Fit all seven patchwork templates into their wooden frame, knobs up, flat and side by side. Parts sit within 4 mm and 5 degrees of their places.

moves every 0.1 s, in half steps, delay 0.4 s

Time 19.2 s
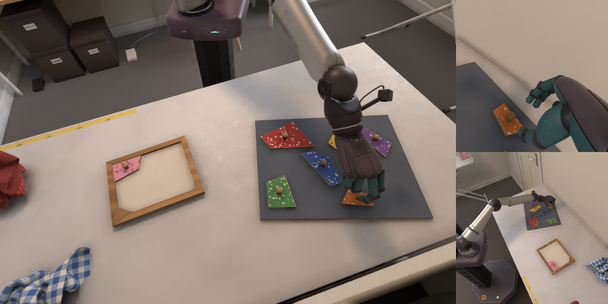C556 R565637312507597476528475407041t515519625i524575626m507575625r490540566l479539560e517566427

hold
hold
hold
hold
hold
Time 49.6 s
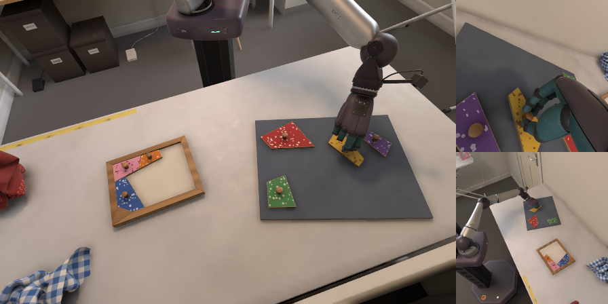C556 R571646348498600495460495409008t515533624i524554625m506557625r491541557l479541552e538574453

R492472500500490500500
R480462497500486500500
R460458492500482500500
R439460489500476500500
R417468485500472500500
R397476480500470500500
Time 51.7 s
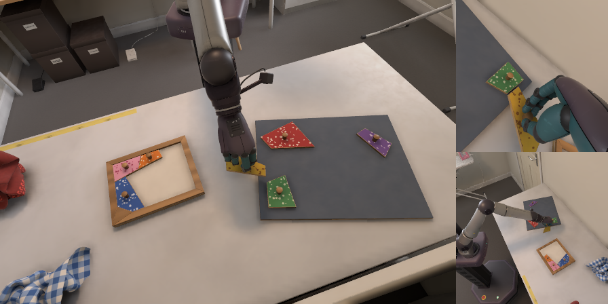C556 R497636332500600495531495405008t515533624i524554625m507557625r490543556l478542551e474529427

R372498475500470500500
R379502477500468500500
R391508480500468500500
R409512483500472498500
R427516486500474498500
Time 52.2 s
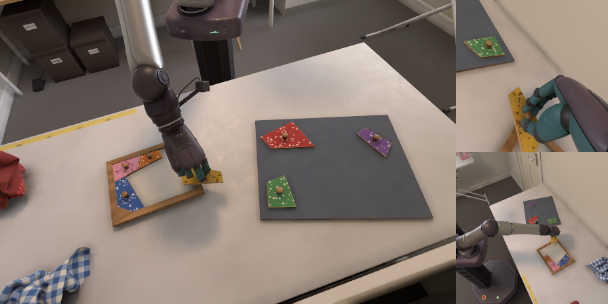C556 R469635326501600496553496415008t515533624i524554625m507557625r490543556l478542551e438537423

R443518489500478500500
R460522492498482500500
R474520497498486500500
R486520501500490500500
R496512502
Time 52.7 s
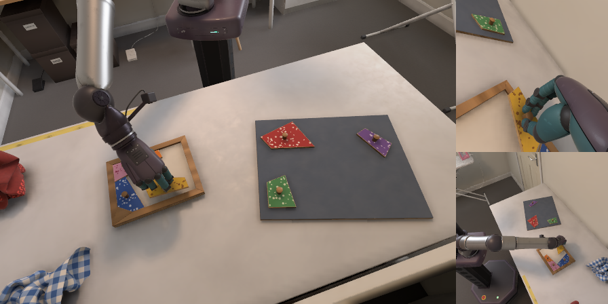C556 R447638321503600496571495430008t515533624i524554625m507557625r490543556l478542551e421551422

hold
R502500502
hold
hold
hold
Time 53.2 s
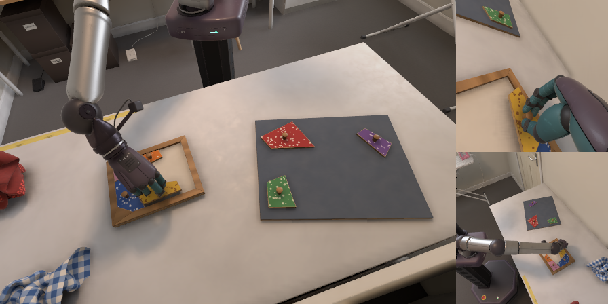C556 R442642320503600496577495436008t515533624i524554625m507557625r490543556l478542551e418559419

hold
R500500502
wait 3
R502500502498498504500
R502502502498498508500
R504506502498498508500
R502508500
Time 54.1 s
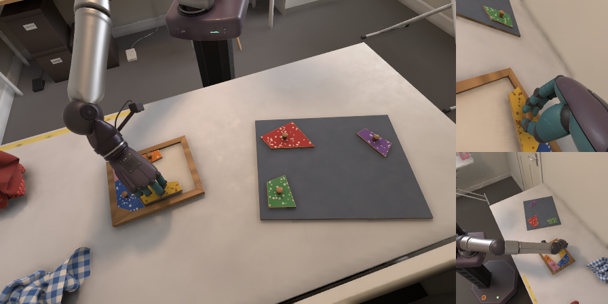C556 R443642320503600496577495436008t515533624i524554625m507557625r490543556l478542551e419559419

R500508500
R500508500
R500504500
R500502498
R498500496
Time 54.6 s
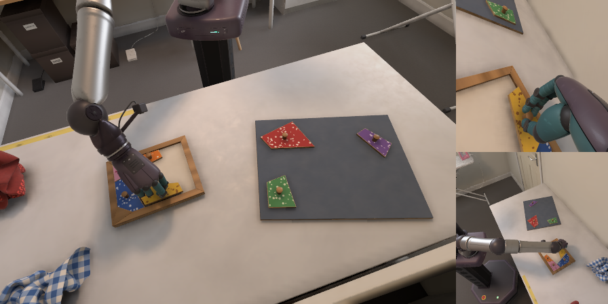C556 R443644320499600495578498437008t515533624i524554625m507557625r490543556l478542551e420559419

hold
R498502498
R500502500
hold
hold
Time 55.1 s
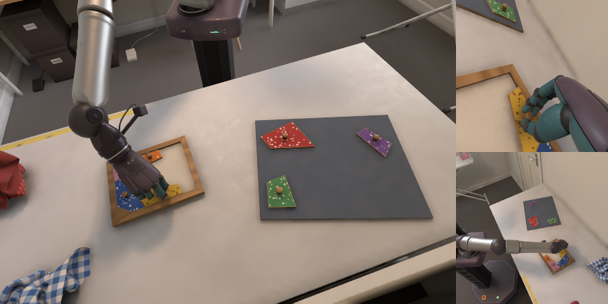C556 R443645319499600495578498437008t516533624i524554625m507557625r490543556l478542551e420560418

Rt500508498i499498500m499496499
R500498502t500503500i500499500m500499500
Rt500499500i500501500m500501500
Rt500497500i500503500m501503500
Rt500495499i500505499m500505499
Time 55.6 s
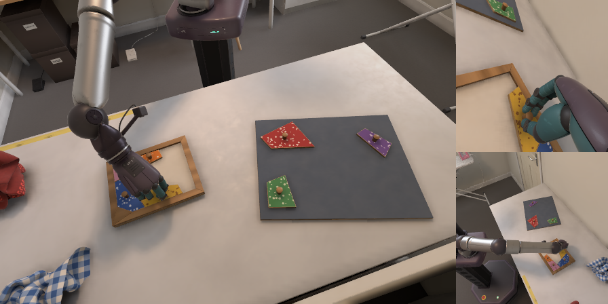C556 R442645319499600496578498437008t516533624i524554625m507556625r490543556l478542551e420561418

hold
Rt500499500i500507500m500504500r500499502l500499501
R500496502t500497501i500510501m500507501r500498504l500499504
R500486502t500492501i500514501m500513501r500497505l501498506
R500476502t500492500r500499506
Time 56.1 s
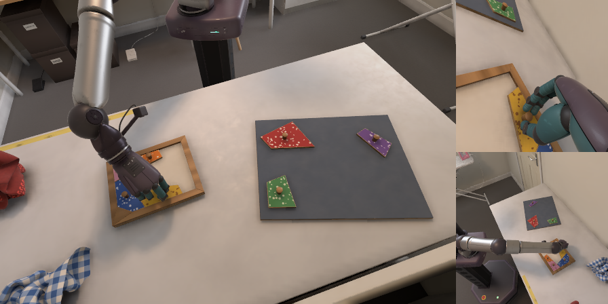C556 R443645319499600495578498437016t516528624i524558625m507560625r490543556l478542551e420561418

R500464502l500500502
R502458504i499502500r500501503l500500502
R519458511500500498500r500500502
R541466522r500500502
R574478536l500500501
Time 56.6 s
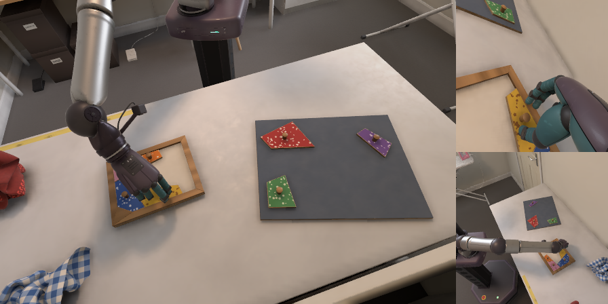C556 R443643319499600495578498437039t515520624i524574626m507574625r490541562l479539556e420559418

R601488551502500498500r500499501l501500501
R617496558
R621498559l501500501
R621498559500500498500
R622498561
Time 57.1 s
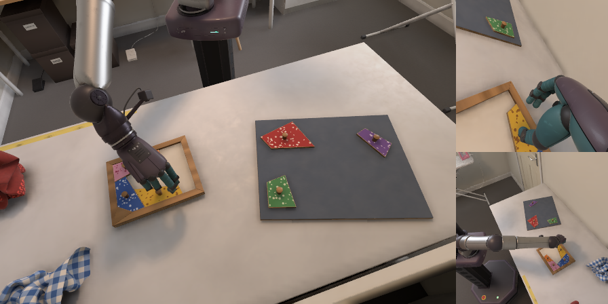C556 R451636323500600495578497437041t515519624i523575626m507575625r490541565l478539558e422552421

R622498561
R622498561500498498500
R621498559
R619498560502500496500
R621498559
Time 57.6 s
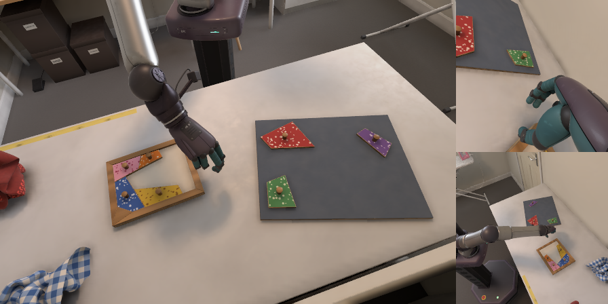C556 R479636336501600496577497437041t515519624i523575626m507575625r490540566l479539559e430540424

R617500560
R609498554500500498500
R595500549
R576502540
R562508533
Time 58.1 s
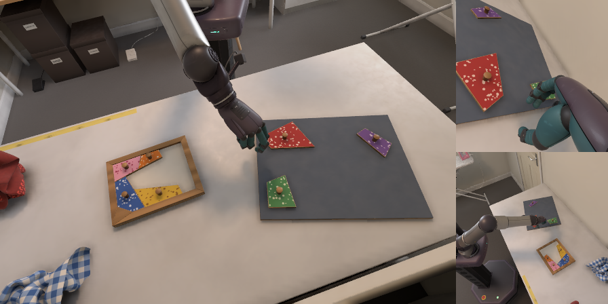C556 R507636349503600497577496437041t515519624i523575626m507575625r490540566l479539559e443532425

R545510524
R531512516
R517508511
hold
R498498504500500498500
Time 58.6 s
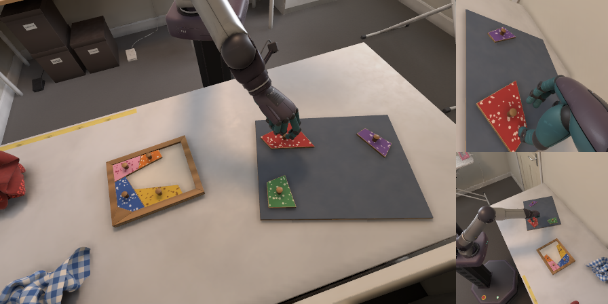C556 R526637358503600497577496437041t515519624i523575626m507575625r490540566l479539559e457529427

R498498502
hold
Rt500505500i500494500m500495500
R498506502
R496514502i500494500m500495500
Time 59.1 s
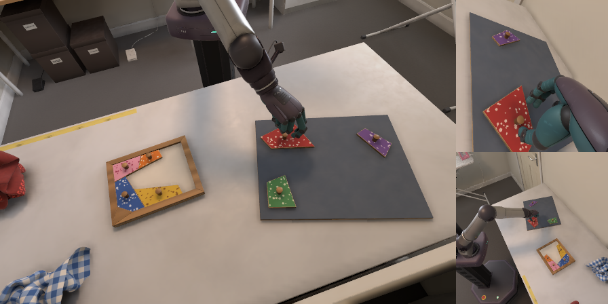C556 R530638360504600497577495437041t515519624i523575626m507575625r490540566l479539559e461529426

R496522502t500504500i500494500m500495500
R496524502i500494500m500495500
R498524502t499503500i500494500m500494500
R498522502t499504500i500494500m500494500
R498518502t500504500i500494500m500494500
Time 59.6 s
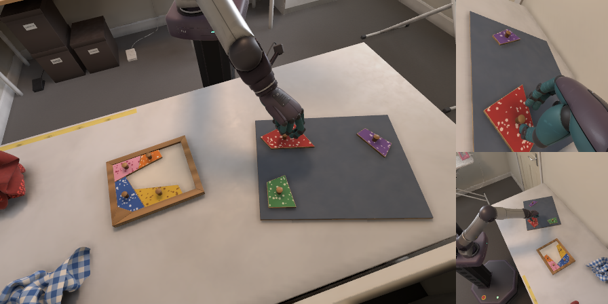C556 R529640360504600497577495437030t515524624i523568626m507570625r490540566l479539559e460530425

R498510500t500504500i500493500m500494500
Rt500504500i500493499m500494499
R500502502t500504500i500493499m500494500
Rt500499500i500499499m500495500
Rt500502500i500498500m499500500
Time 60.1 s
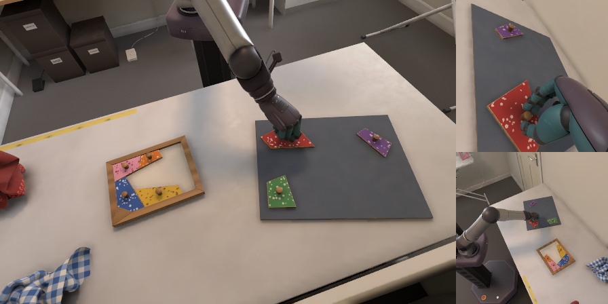C556 R529645360504600497577495437016t515529624i523559626m507560626r490540566l479539559e460533422

Rt501507498i499497498m499499498l500500499
Rt501511497i499495498m500498498r500500497l500500497
R498498502
Ri499494499m500496499r500500497
Rr500500497l501500498
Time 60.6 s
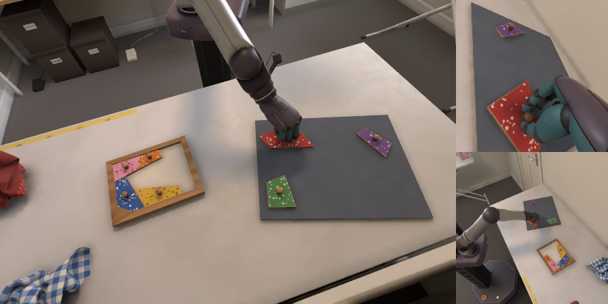C556 R529646360504600497577495437011t515529625i524555626m506555626r490540566l479539559e460534422

Rt501508498i498494498l501501498
Rm500496498r500500497l500501498
R498492502r500500497l500500498
R498484502
R492474500t501508498m499496498r500501498l500501498
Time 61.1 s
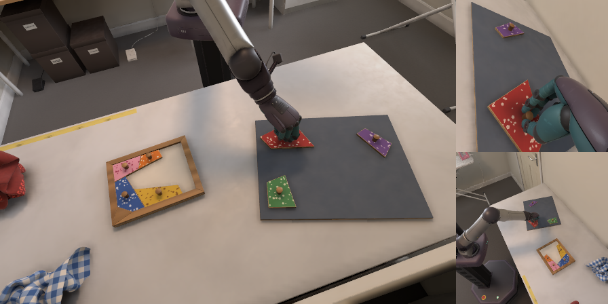C556 R529646360504600497577495437007t515532624i525554626m506555625r490540562l479540556e460534422

R480464497l500501498
R461458490498498498500t501509498r499501498
R439460485i499495498r499501499l500501499
R417468479500498500500
R394476472500498500500r500502499
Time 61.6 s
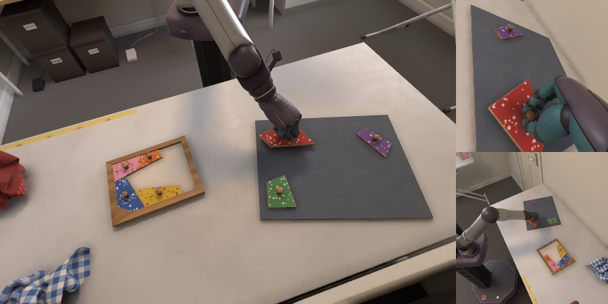C556 R529643360504600497577495437005t515533624i524553625m506554625r491540558l479541553e459533423

R380486467500496500500e414512509
R372494465t500509497e412520509
R374496467
R372498467500498500500t501510497m500495498
R372498467498498500500
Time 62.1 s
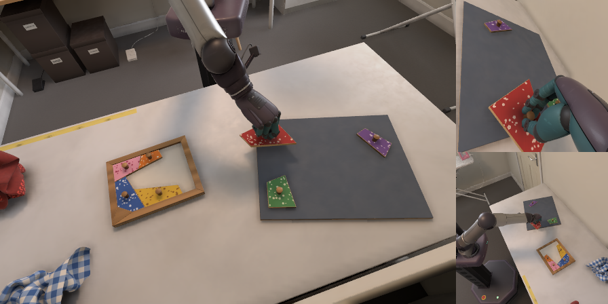C556 R512636355504600496578494438005t515533624i524552625m506554625r490542556l478542551e447530426

R372500465
R372500465500498500500
R372498467500498500500
R372498467
R372498467498498500500
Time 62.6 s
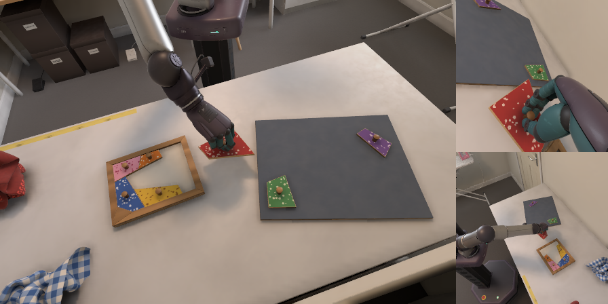C556 R483636347504600496580494440005t515534624i524552625m506554625r490543556l478542551e428535429

R380502469
R392506472500498500500
R411512477500498500500
R425516480
R443518485498498500500
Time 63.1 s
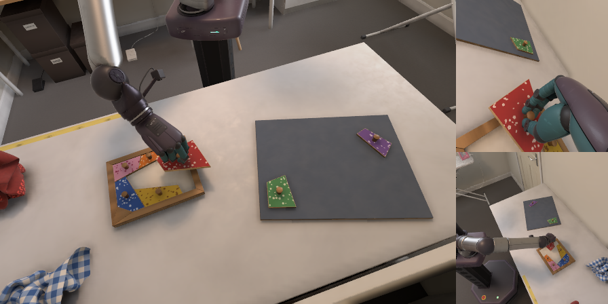C556 R454636339505600495581493441005t515534624i524552625m506554625r490543556l478542551e414543431

R459520490
R476520493
R488518499
R496514500
hold
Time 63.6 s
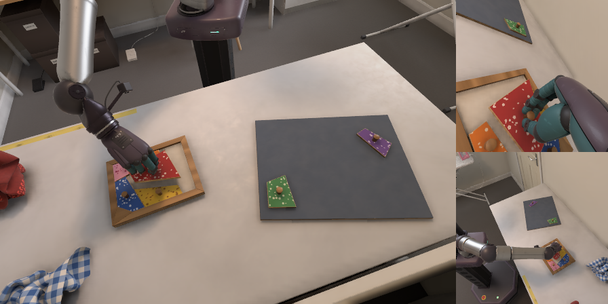C556 R436639333505600495581493442005t515534624i524552625m506554625r490543556l478542551e408553430

hold
hold
R504504502508500502500t500510497
R506508502514502501500
R506512500
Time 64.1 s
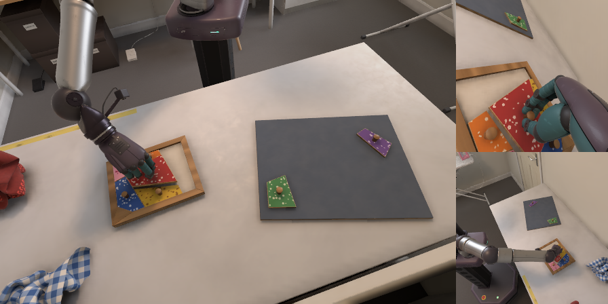C556 R434643333505600495581493442005t515534624i524552625m506554625r490543556l478542551e407557429

R502510502
R500510502
R500508502
R498506500
R494502500
R494500498
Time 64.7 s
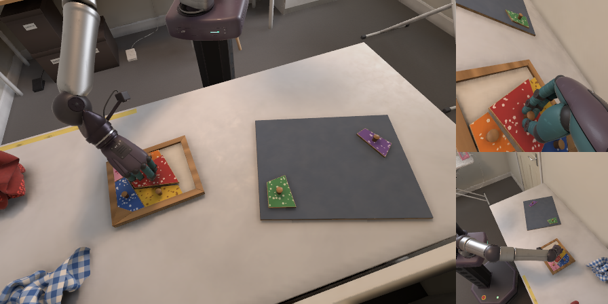C556 R434645333504600501581497441005t514534624i524552625m506554625r490543556l478542551e409558426

hold
R498500500
R500502502
hold
hold
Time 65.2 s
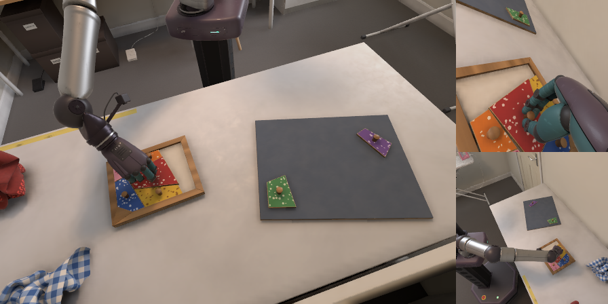C556 R433646332504600501581497441005t514534624i524552625m506554625r490543556l478542551e409559426

hold
Rt500507498i499496499m500496498
R502496502t500502499i500499499m500499499
Rt500499500i500501500m500501500
Rt500497500i500503500m500503500
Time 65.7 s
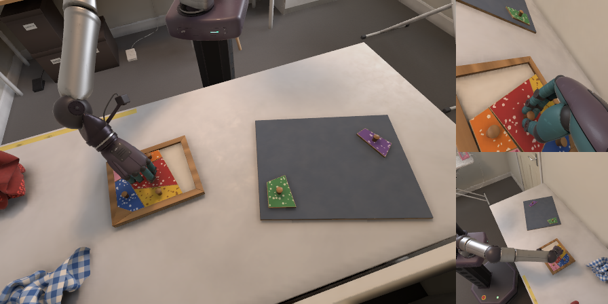C556 R433647332504600501581497441005t515534624i524553625m506554625r490543556l478542551e409560426

Rt500495500i500505500m500505500
Rt500493500i501513500m500510500r500500503l501498502
Rt500496500i500510500m500508500r500499504l500499502
Rt501501500i499506500m500504500r500498507l500498505
R500490502500498500500t501492500i499511500m500511500
R500480502r500501503
R500468502500496500500r500500502l500500502
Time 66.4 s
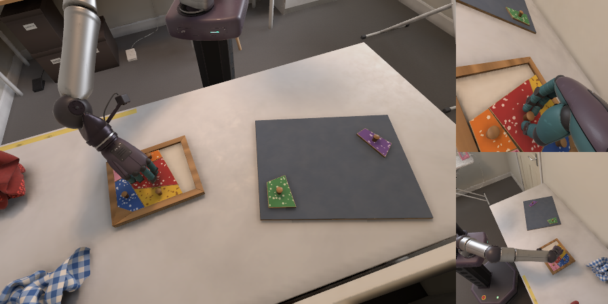C556 R433646332504600501581497441017t514528624i524559625m506560625r490543557l478541552e409559426

R500460502500494500500r500500502
R514458503498490500500l501500502
R534462506498488498500r500499501
R567470512498488498500
R597480517498488498500l500500501
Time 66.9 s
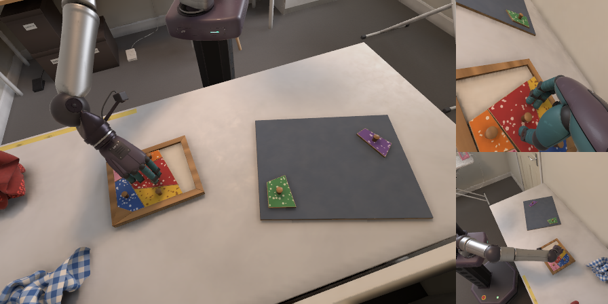C556 R433644332504600501582497442040t515519624i524574625m506574625r490541564l478539557e409558426

R617488520498486498500
R623494519498486498500
R625498519498486498500
R625498519498488498500
R625498521498488496500
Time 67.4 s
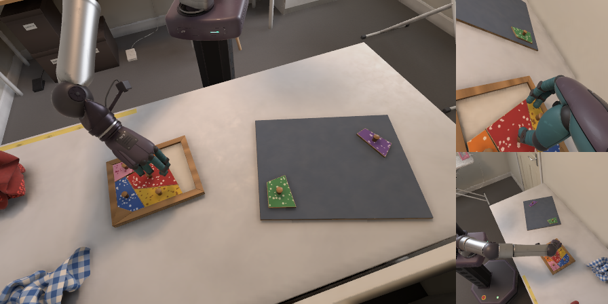C556 R444636334505600500586495450042t515518624i524575625m506575625r490540566l479539559e412553427

R625498521498488496500
R623498519498486498500
R625498519498486498500
R625498519498486498500
R625498519498488496500
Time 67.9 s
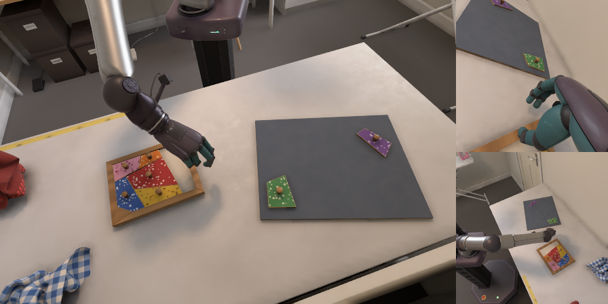C556 R472636338507600499591494459042t515518624i524575625m506575625r490540566l479539559e420549423

R623498519500488496500
R623498519498488496500
R623498521498486498500
R623498521498486498500
R623498519498486498500
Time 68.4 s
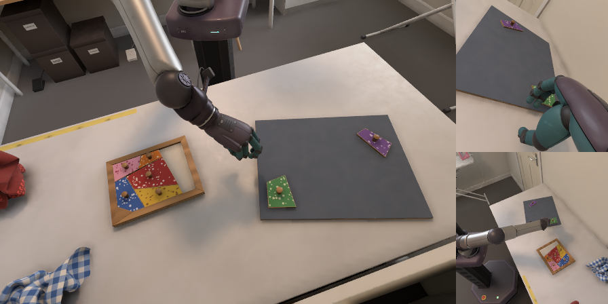C556 R501636342508600499595492469042t515518624i524575625m506575625r490540566l479539559e432548418

R623498519498488496500
R623498519498488496500
R623498519498488496500
R623498521498486496500
R623498521498486496500
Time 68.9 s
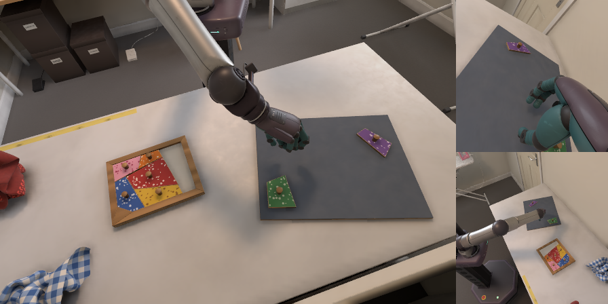C556 R529636346510599499597490479042t515518624i524575625m506575625r490540566l479539559e448551412

R621498519500488496500
R621498519500488498500
R613498518498488498500
R603498518498490498500
R583502515498492496500
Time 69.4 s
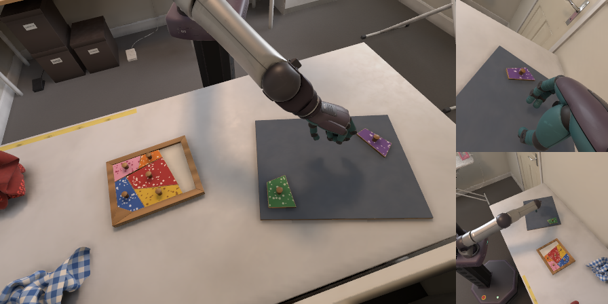C556 R558636349513599499599487490042t515518624i524575625m506575625r490540566l479539559e466557409

R567506512498492496500
R551510509
R536512508500496498500
R520508505500498500500
R508504504
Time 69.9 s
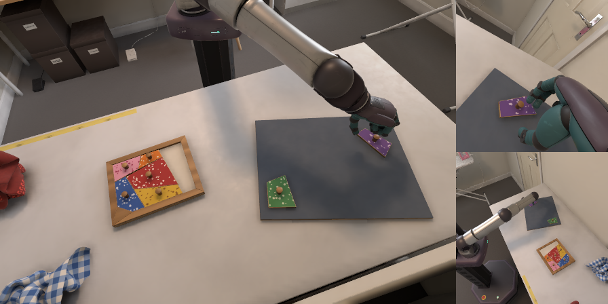C556 R583636353514599500599486498042t515518624i524575625m506575625r490540566l479539559e487567410

hold
hold
hold
hold
hold
